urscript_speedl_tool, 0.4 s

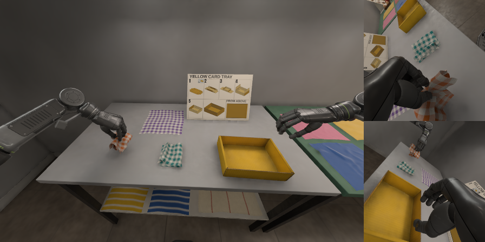R 421 341 350, -37 93 7, -91 -37 19, 37, tips 15 21 125, 21 73 125, 4 73 125, -13 74 121, -27 76 109. L -290 404 387, 0 100 9, -100 0 3, 0, tips 14 -36 125, 21 -52 126, 2 -50 126, -13 -47 122, -28 -49 109. Base. Head 2 34. Camera 1356, 0 62 78, 100 0 0

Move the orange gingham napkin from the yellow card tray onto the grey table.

speedl(in_tool([0.000, 0.000, 0.000, 0.00, 0.00, 0.00]), a=5) # right
rq_move(156) # right
set_thumb([0.000, 0.000, 0.000]) # right
set_index([0.000, 0.000, 0.000]) # right
set_middle([0.000, 0.000, 0.000]) # right
set_ring([0.000, 0.000, 0.000]) # right
set_little([0.000, 0.000, 0.000]) # right
speedl(in_tool([0.008, -0.061, 0.120, -0.01, 0.00, 0.01]), a=5) # left
rq_move(255) # left
set_thumb([0.000, 0.000, 0.000]) # left
set_index([0.000, 0.000, 0.000]) # left
set_middle([0.000, 0.000, 0.000]) # left
set_ring([0.000, 0.000, 0.000]) # left
set_little([0.000, 0.000, 0.000]) # left
set_base([0.000, 0.000, 0.000])
set_head([0.00, 0.00])
